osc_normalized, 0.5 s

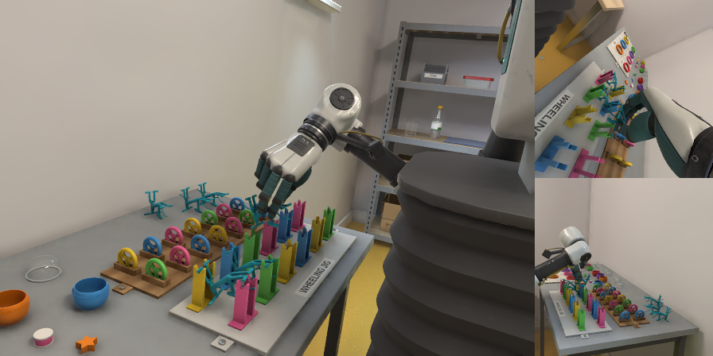R 371 -47 124, 37 7 -93, 2 100 9, 1, tips 15 37 124, 24 53 125, 6 54 126, -10 42 56, -22 42 51. Base. Camera 103 555 359, 41 -87 -26, -89 -44 10

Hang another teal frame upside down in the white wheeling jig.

[-0.077, 0.006, -0.006, 0.004, 0.022, 0.013, 1.00, 0.000, -0.016, 0.006, 0.004, 0.012, 0.006, 0.000, 0.000, 0.000, 0.000, 0.000, 0.000, 0.000, 0.000, 0.000, 0.000, 0.000, 0.000]
